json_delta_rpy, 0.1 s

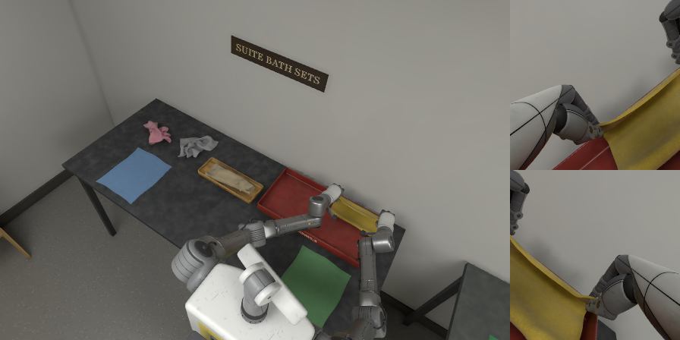R 880 -208 86, 51 7 -86, 85 11 51, 0, tips 17 40 135, 18 57 136, 7 48 68, -11 47 60. L 881 16 85, 51 -7 -86, -85 13 -51, 0, tips 18 -46 135, 17 -59 137, 7 -48 68, -11 -47 60. Base. Camera -192 -110 1433, 56 32 -77, 55 -83 6

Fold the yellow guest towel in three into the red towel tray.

{"right": {"position": {"x": -6.1, "y": -0.2, "z": -6.6}, "rotation": {"roll": 0.0, "pitch": -0.9, "yaw": 0.0}}, "left": {"position": {"x": -6.6, "y": -0.1, "z": -6.9}, "rotation": {"roll": -0.2, "pitch": -0.9, "yaw": 0.0}}}
